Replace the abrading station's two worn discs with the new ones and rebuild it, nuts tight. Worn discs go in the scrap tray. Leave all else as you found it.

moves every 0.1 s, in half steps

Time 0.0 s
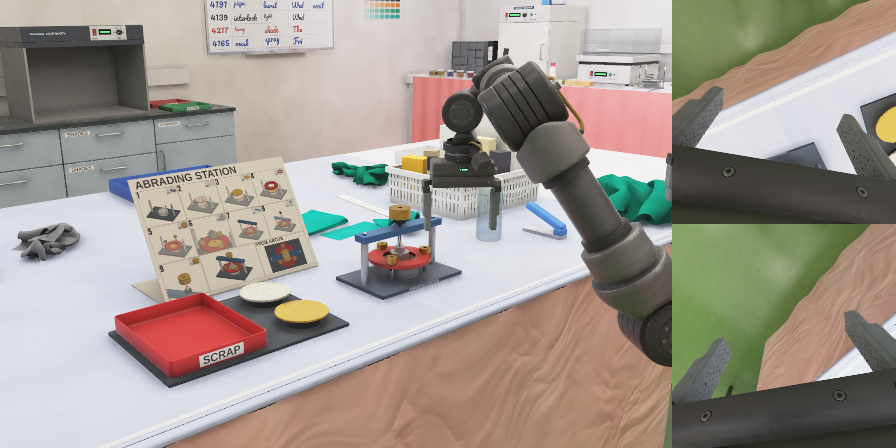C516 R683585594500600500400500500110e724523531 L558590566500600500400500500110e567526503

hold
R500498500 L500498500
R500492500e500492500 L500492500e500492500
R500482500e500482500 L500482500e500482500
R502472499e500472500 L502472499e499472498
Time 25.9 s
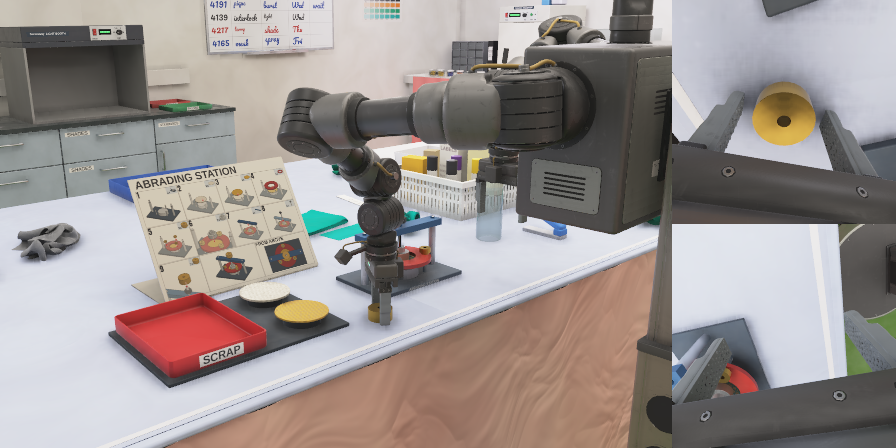C516 R595606644500600500562500421110e635508680 L522645592500600500485500599074e489538557

hold
hold
L502464499
L500426500
L498392501
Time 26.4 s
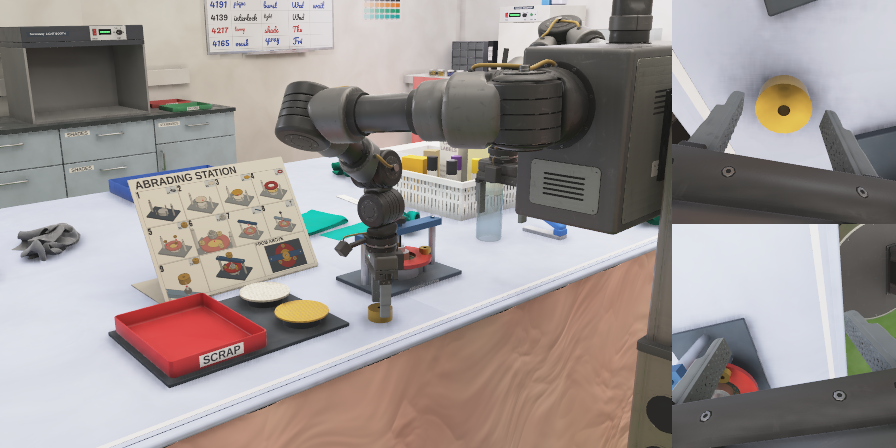C516 R595606644500600500562500421110e635508680 L522638592500600500485500599074e488533556

L500382500e494410489
L503378508e498402491
L507382522500500500478e510408500
L513402550e527424522
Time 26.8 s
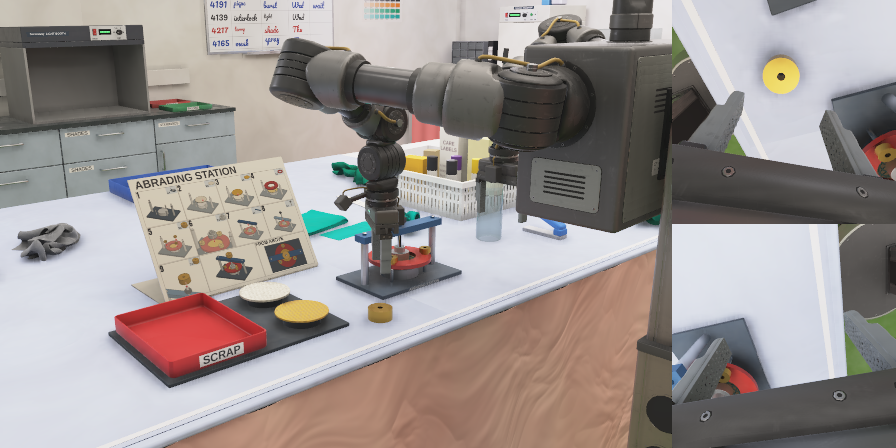C516 R595606644500600500562500421110e634508680 L523614594500600501485499599073e488515554

L522424579
L527448605
L528470614
L529482618
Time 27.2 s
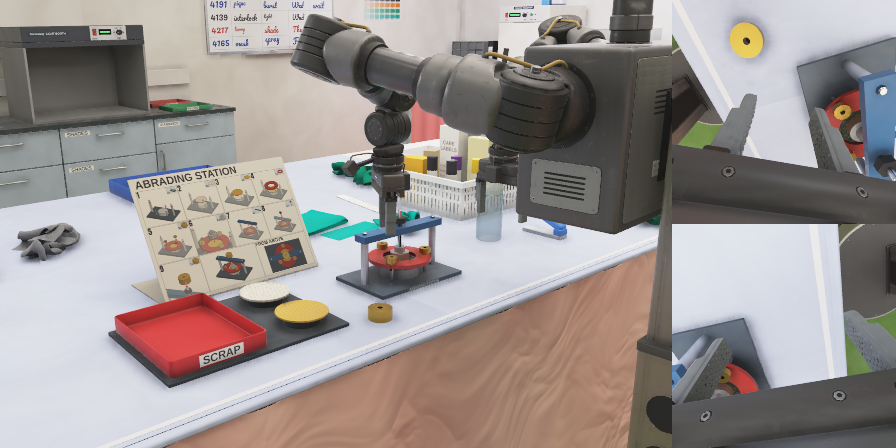C516 R595606644500600500562500421110e634508680 L528602613500600500485500599052e498507566

L529484616
L529484616
L529484618
L530484620
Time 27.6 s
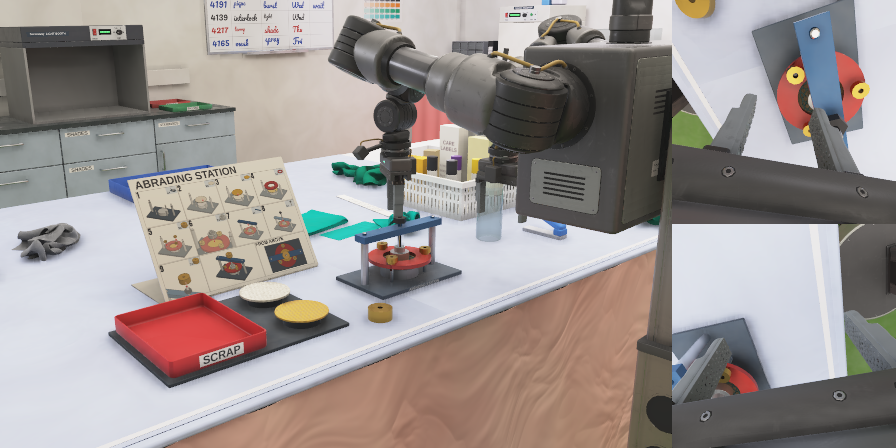C516 R595606644500600500562500421110e634508680 L534599636500600500485500599052e516508582

L527486612
L518490574
L507496530
L497500502
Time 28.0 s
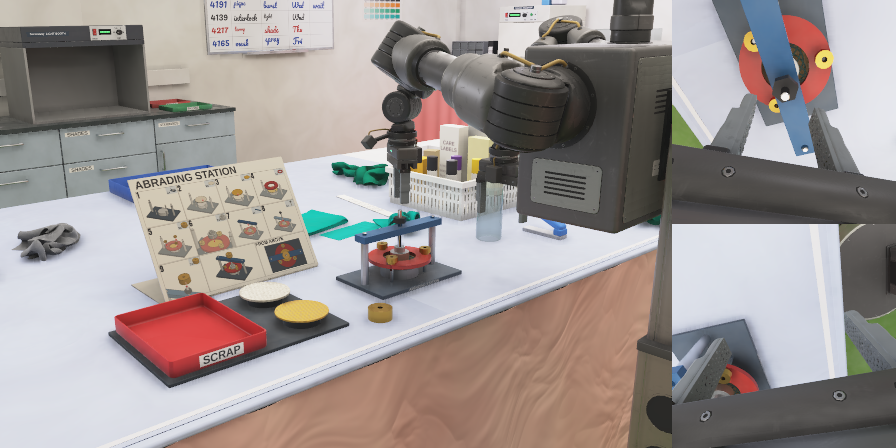C516 R595606644500600499562500421110e635508680 L538597652500600500485500599052e533511592

hold
hold
L498528501
L498554501500502500500
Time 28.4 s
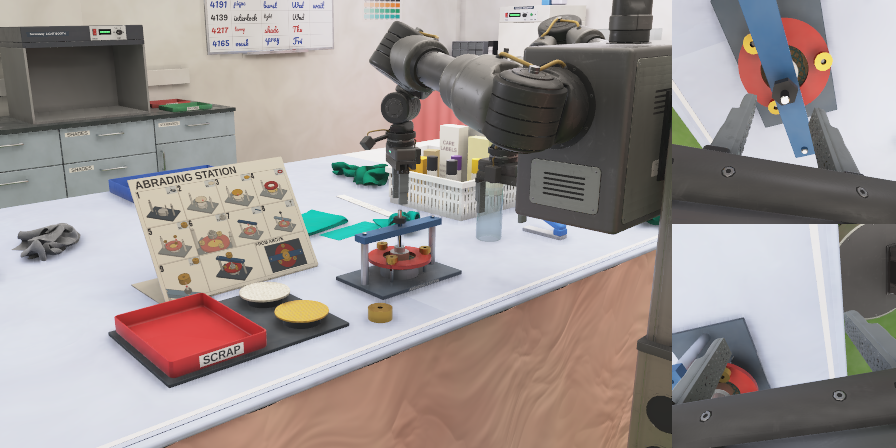C516 R595606644500600500562500421110e634508680 L537598652500600500485500599052e533512592

L496564498
L494552499
L497538500
L500524500
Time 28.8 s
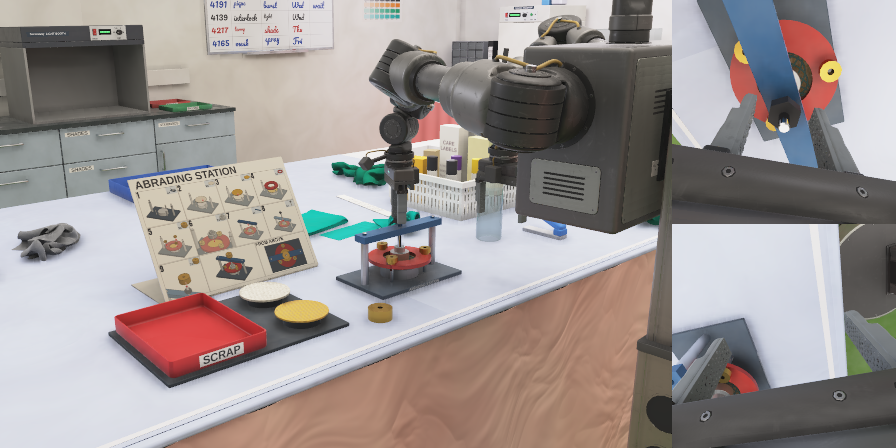C516 R595606644500600500562500421110e635508680 L536610652500600500486500599052e533520593

L503512500
Le503494500
hold
hold
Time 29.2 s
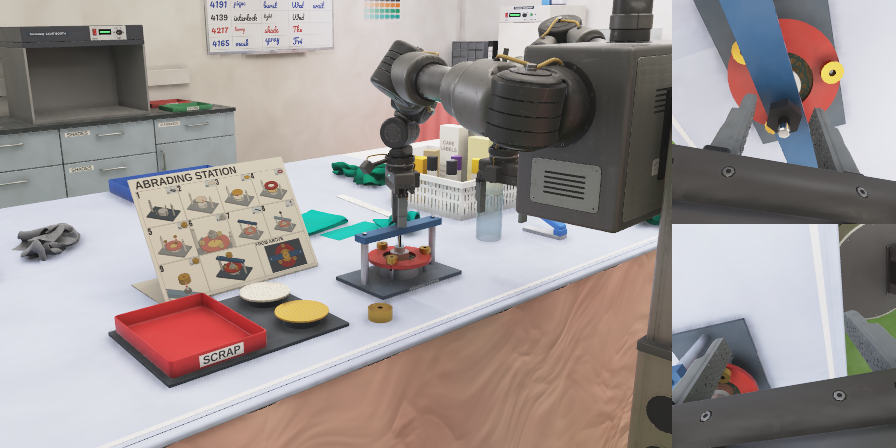C516 R595606644500600500562500421110e634508680 L537611652500600500486500599052e533520593

hold
L499500498500500500463
hold
hold
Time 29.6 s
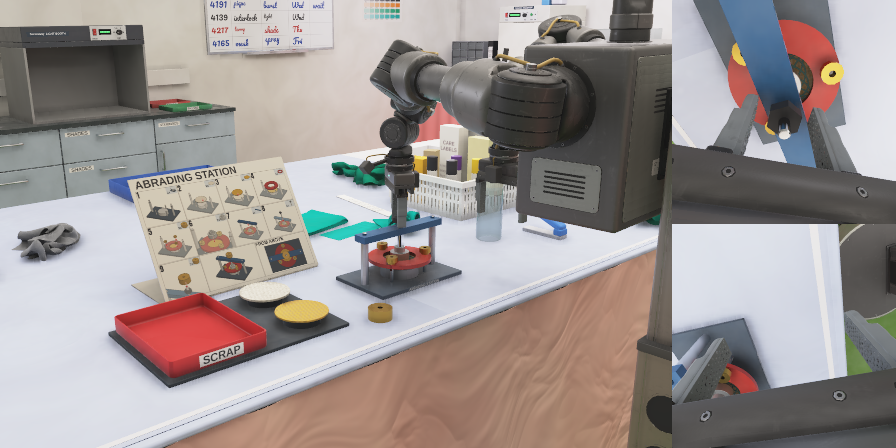C516 R595606644500600500562500421110e634508680 L537611652500600500486500599049e533520593

hold
hold
hold
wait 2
L500472500
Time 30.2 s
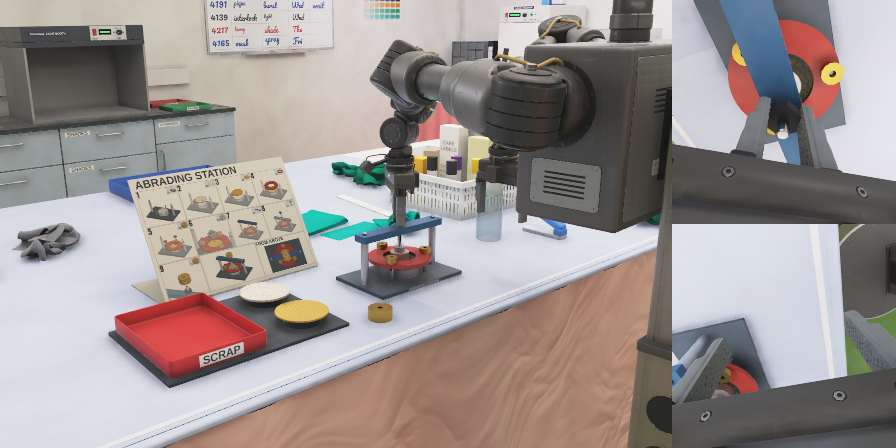C516 R595606644500600500562500421110e634508680 L537611652500600500486500599027e533520593

L500442500
L500416500
L501408494
L497412480
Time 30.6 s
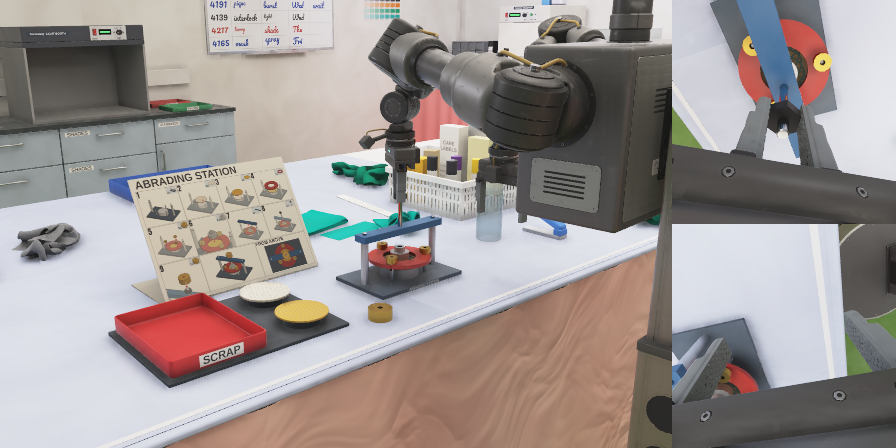C516 R595606644500600500562500421110e634508680 L537595651500600501486499599027e532510591

L490430457
L478468421
L471506392
L465528374e386498418
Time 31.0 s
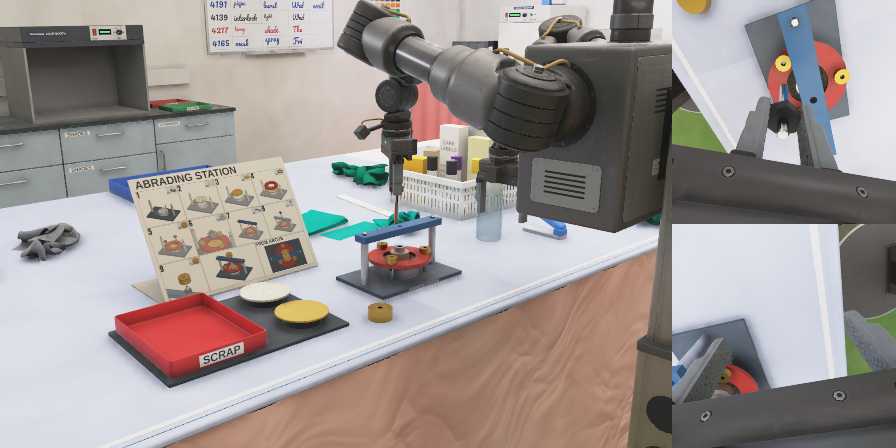C516 R595606644500600500562500421110e635508680 L533590635499600501486499599027e517502581

L467532370e395504414
L470532370e409508416
L471532372e418512414
L469536373e425518414
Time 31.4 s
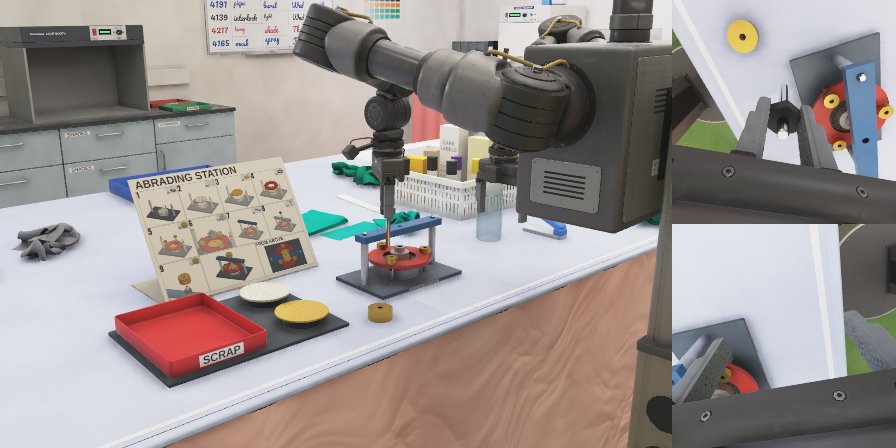C516 R595606644500600500562500421110e635508680 L526596609499600501486499599027e498503564

L470542377e437522420
L478560407
L486578441
L495592474
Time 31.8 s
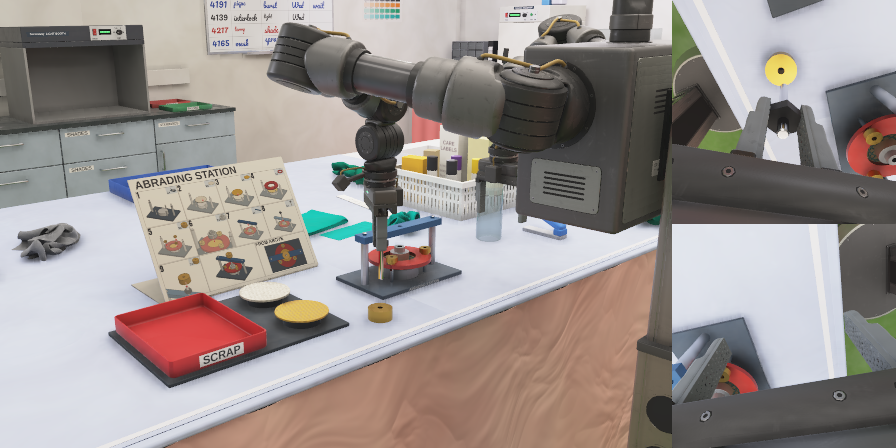C516 R595606643500600500562500421110e635508680 L522609593500600500486500599027e487510552

L500588493
L502558499
L500522500
hold
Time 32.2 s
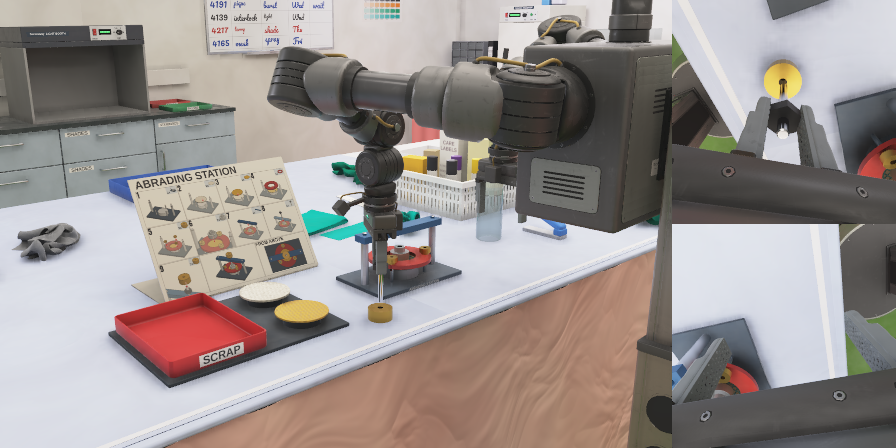C516 R595606644500600500562500421110e635508680 L522619592500600500486500599027e487520553

hold
hold
hold
hold
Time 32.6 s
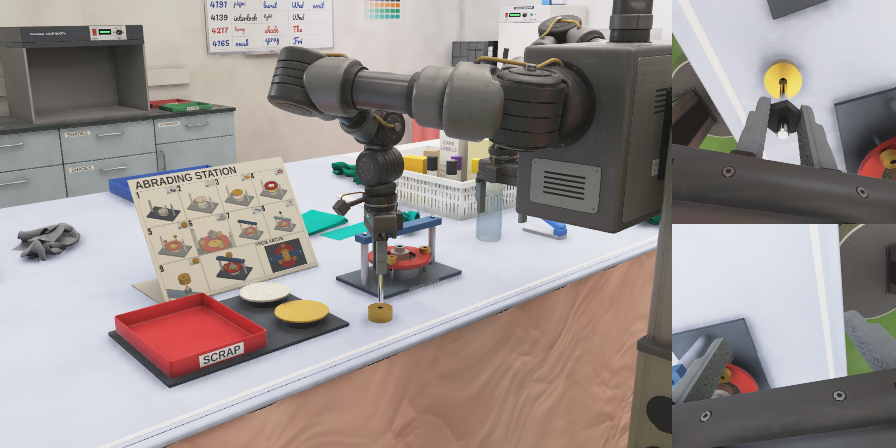C516 R595606644500600500562500421110e634508680 L522619592500600500486500599027e487520553

hold
L500498500
hold
hold
hold
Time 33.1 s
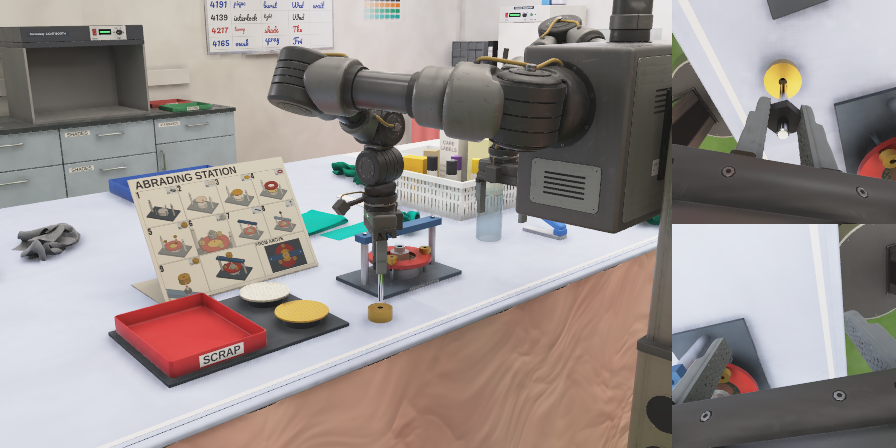C516 R595606644500600500562500421110e634508680 L522619593500600500486500599027e487520553

L499502498
L498506497
L498510497
L497512500
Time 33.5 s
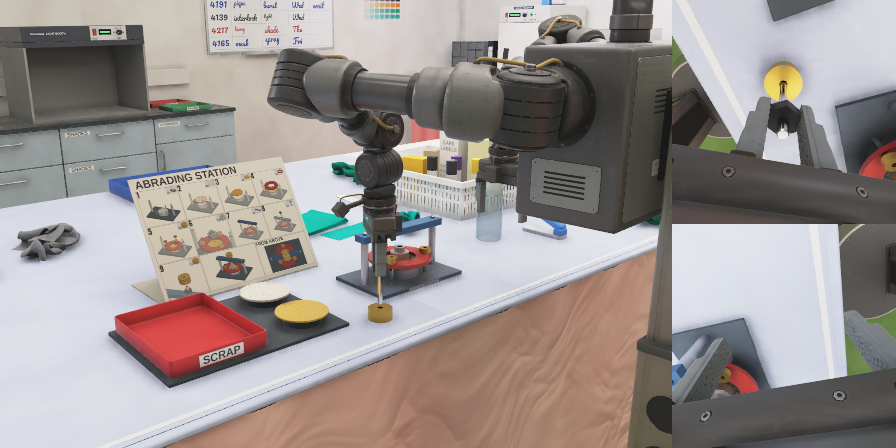C516 R595606644500600500562500421110e634508680 L521620592500600500486500599027e486521552

L499512498
L500512500
L500512500
L500512500
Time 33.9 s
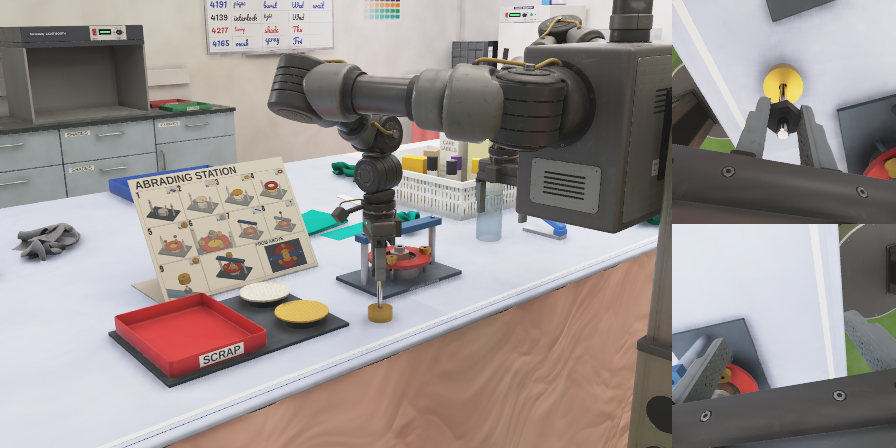C516 R595606644500600500562500421110e634508680 L521623592500600500486500599027e486523553

L500512500
L500512500
L500510500
L500512500
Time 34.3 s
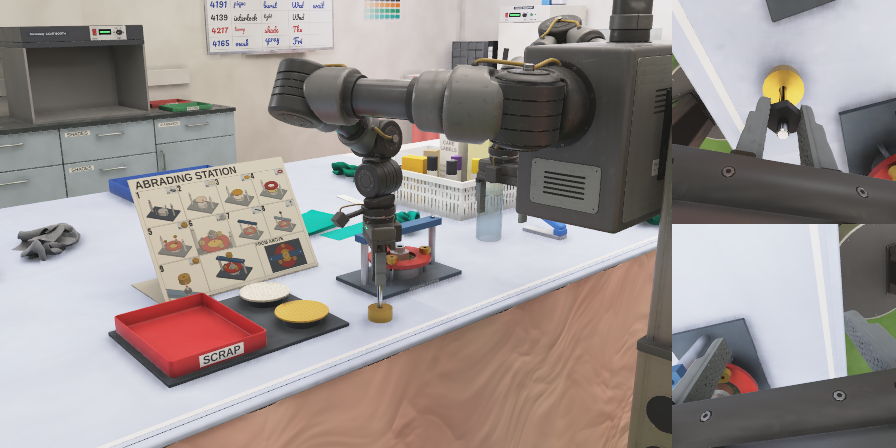C516 R595606644500600500562500421110e634508680 L521625592500600500486500599027e486525553

L500512500
L500512500
L500510500
L500508500
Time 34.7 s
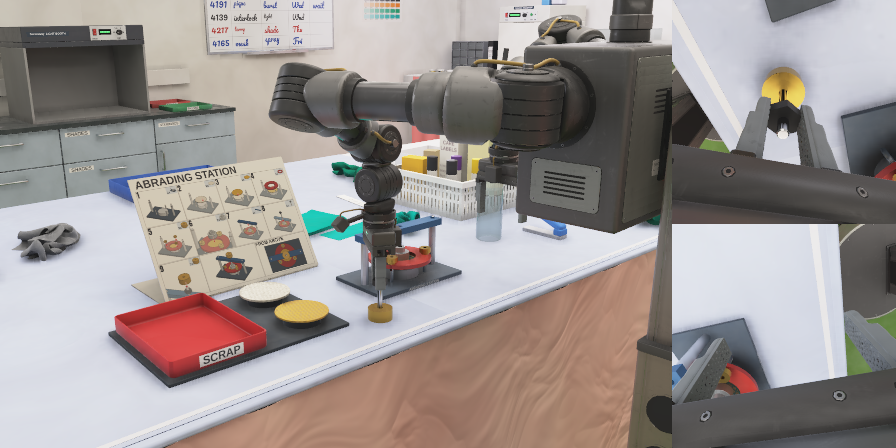C516 R595606644500600500562500421110e634508680 L521628592500600500486500599027e487527553

hold
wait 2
L500500500500500500525
hold
hold
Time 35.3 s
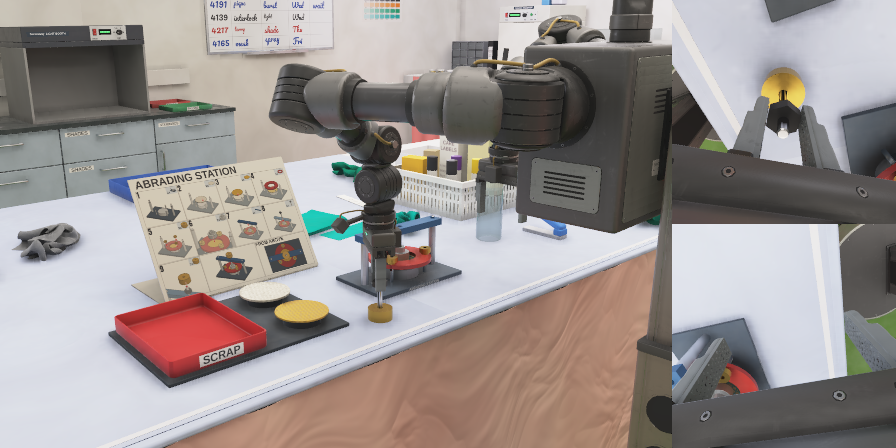C516 R595606644500600500562500421110e634508680 L521628592500600500486500599030e487527553

hold
hold
hold
L500488500500498500500
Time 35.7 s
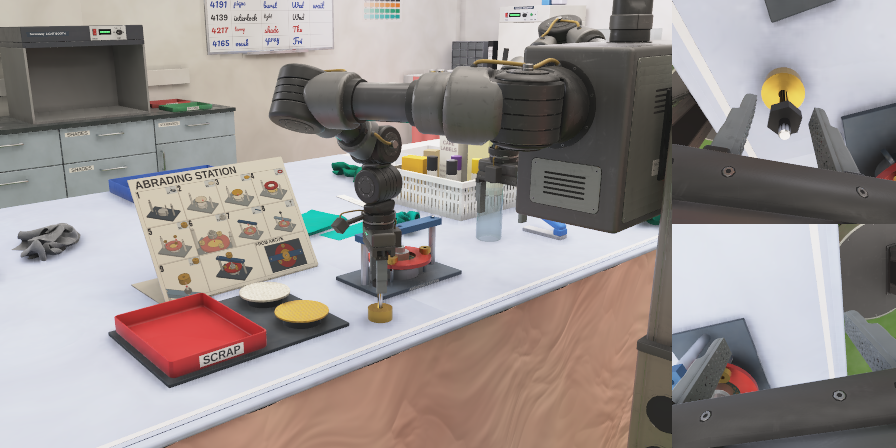C516 R595606644500600500562500421110e634508680 L521628592500600500486500599052e487527553

L500458500500496500500e502464499
R484498502501500502460 L500436500500490500500e502446496
R443496508501500502460 L500438500500478500500
R404494512500500500460 L499452498500468500500
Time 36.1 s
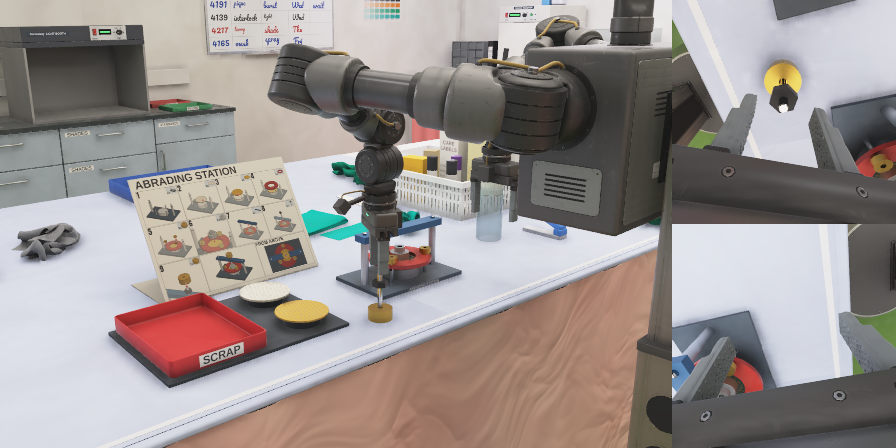C516 R588605645499600500562500421093e632509679 L522617592500600500476500597052e486519552

R384496515500500500460 L494462499499464498500
R381496515500500500472 L487468500499464498540
R385496517 L483472500500464500540
R385494517e417500450 L478476501498462501540
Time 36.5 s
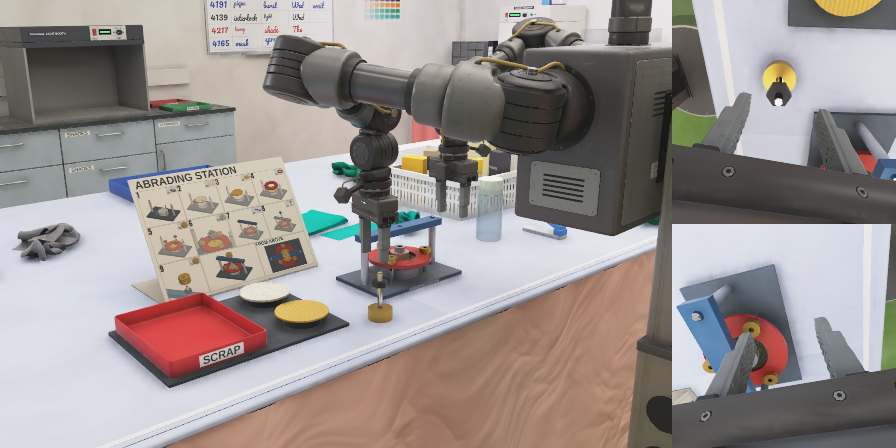C516 R565605648500600499562499421058e617510672 L519611592500600500452500588069e485515549

R386494515e418498444 L471482502500464500540
R385494517 L463488500500464500534
R384496515 L459492498500464500500
R400496513 L460492500500462500500
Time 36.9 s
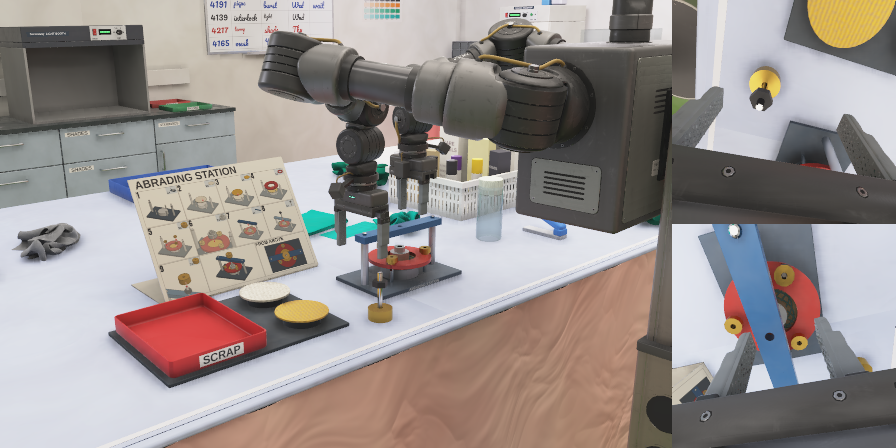C516 R542604651500600499562499421058e600510660 L511608592500600500431500573110e484513546

R443498508 L460492500500464500500
L461490502500464500500
R502498503 L464490502500464500500
L464490502500462500500
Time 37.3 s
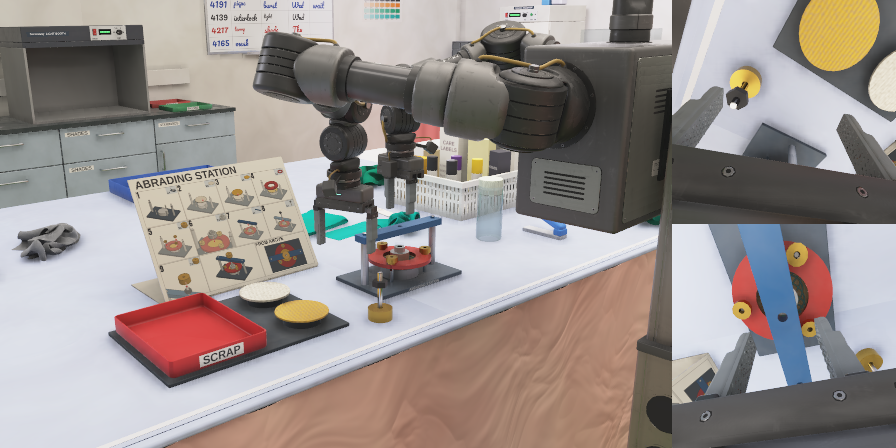C516 R537603652500600500562500421058e595512655 L504606593500600500415500552110e482514542

L460492500500464500500
L464494499500470500500
L479496498500482500500
hold
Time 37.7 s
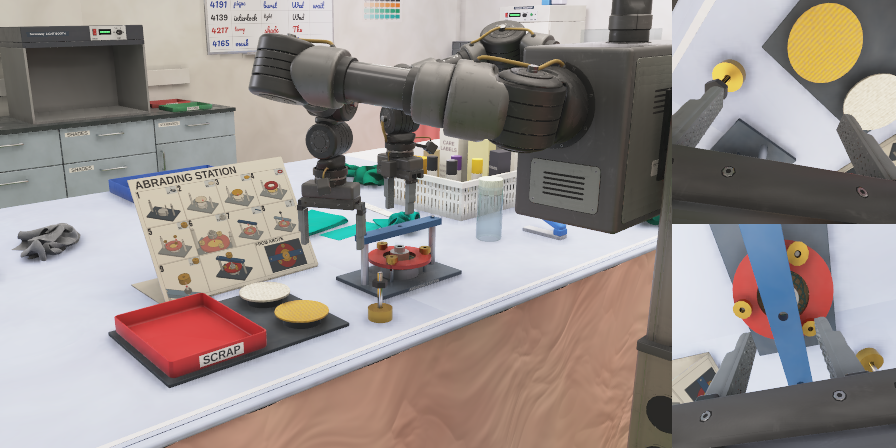C516 R537603652500600500562500421058e595512655 L498606592501600500407501536110e481514539

hold
hold
hold
hold
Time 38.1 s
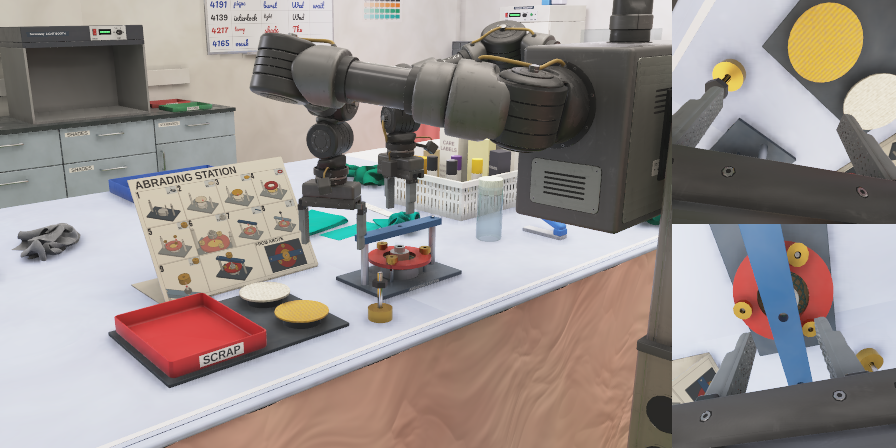C516 R537603652500600500562500421058e595512655 L498605593500600500407500537110e481514539

hold
hold
hold
R501526502502498499500
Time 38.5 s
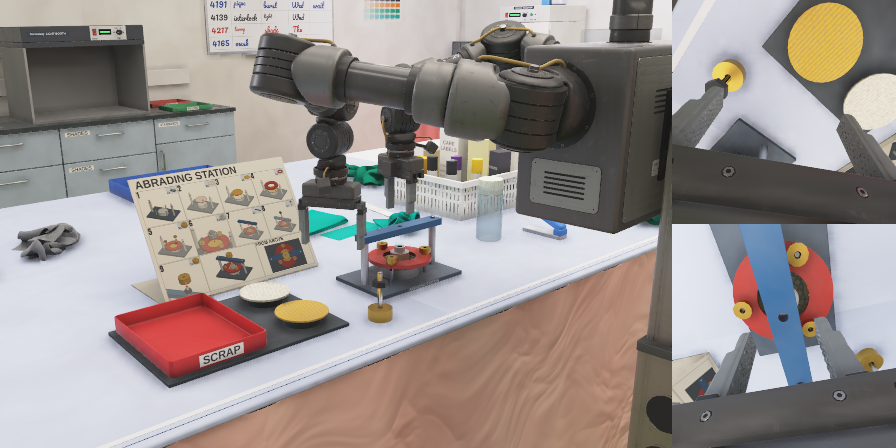C516 R537603652500600500562500421058e595512655 L498605593500600500407500537110e481514539

R501550502
R501560502
R501548502
R503534500
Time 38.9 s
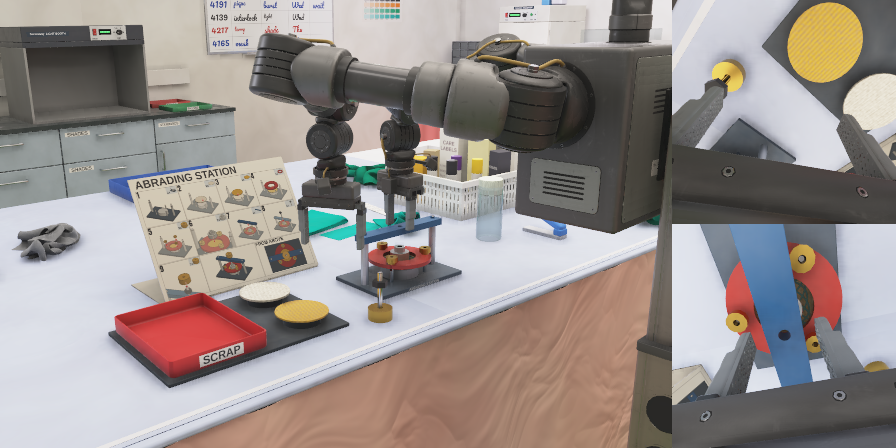C516 R537614652500600501563500422058e594519655 L498605593501600500407500537110e481514539

R502522499 L502500499
R500510500
hold
hold
R500500500500500500466
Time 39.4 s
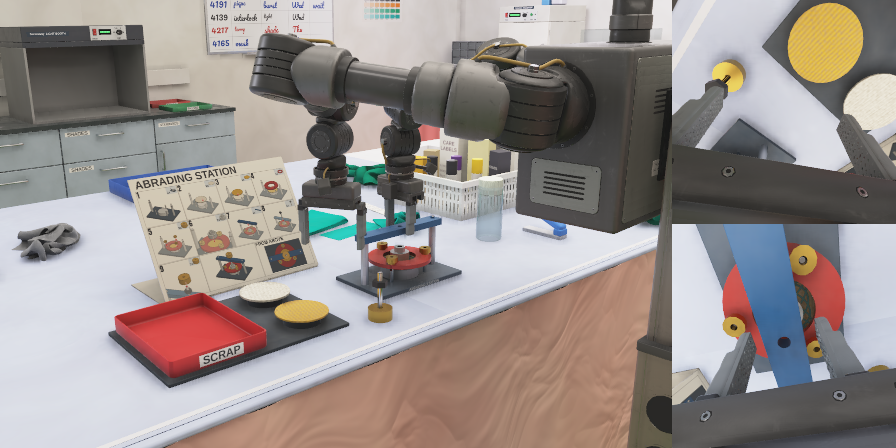C516 R537616652500600501563500422058e593521654 L498606593500600500407500537110e481514539

hold
hold
hold
hold
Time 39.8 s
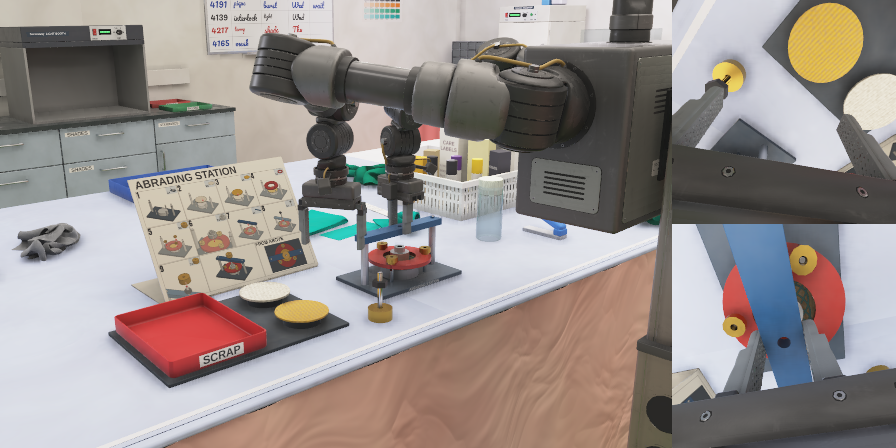C516 R537616652500600501563500422036e593521654 L498606593500600500407500537110e481514539

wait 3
R500472500
R504448495
R519440476e521448514
R543456448
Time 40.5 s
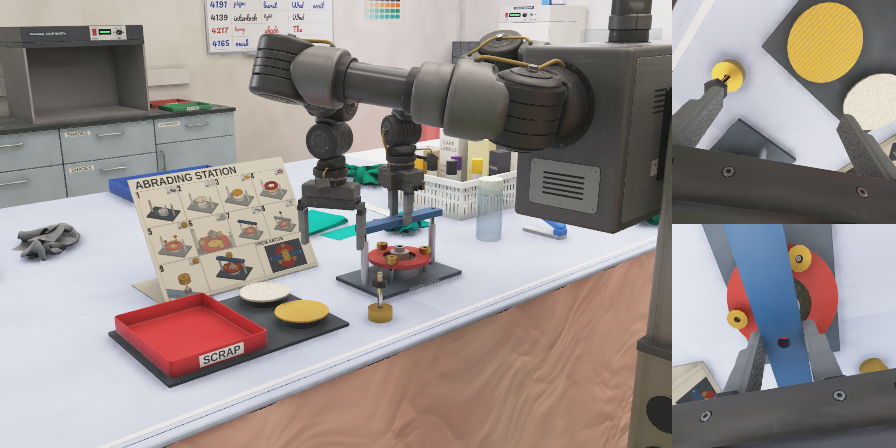C516 R538609651500600501562500422036e595515656 L498606593501600500407501537110e481514539

R564488422
R576520408
R583540398e514524519
R583544398e502528506
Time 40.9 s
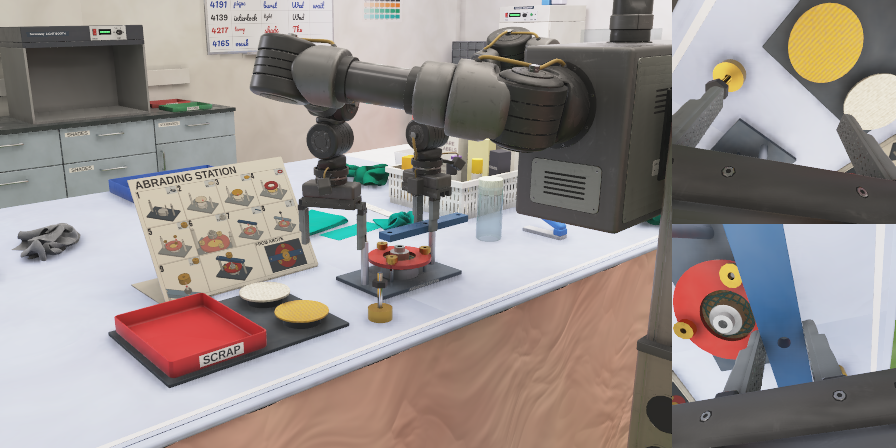C516 R552611633500600501562501422036e600515660 L498606593501600500407500537110e481514539

R576556405e490542497 Le502492503
R564570419e484560492
R544588445e480574487
R522598473e489578488
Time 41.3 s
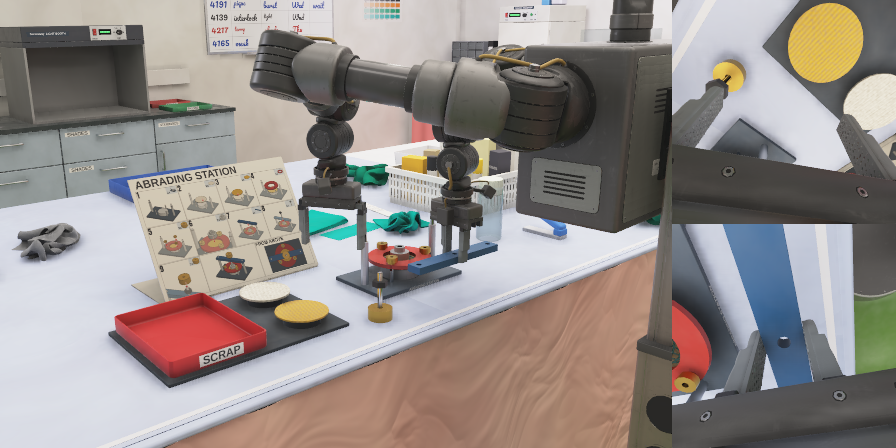C516 R565625617500600501563500422036e597527659 L498605592500600500407500537110e481513539

R507596492e494578489
R502588499e496568488
R502566499
R500536500
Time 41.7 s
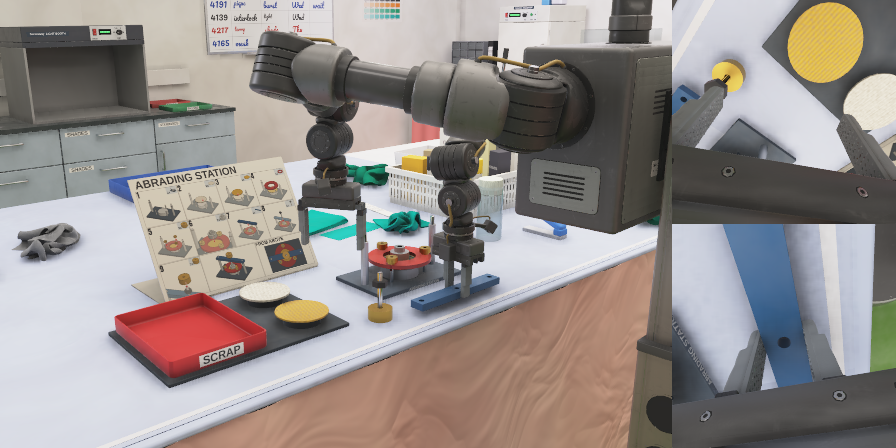C516 R566643616501600500563500422036e596540657 L498606593501600500407500537110e481513539

R500512500
R500504500500500500522
hold
hold
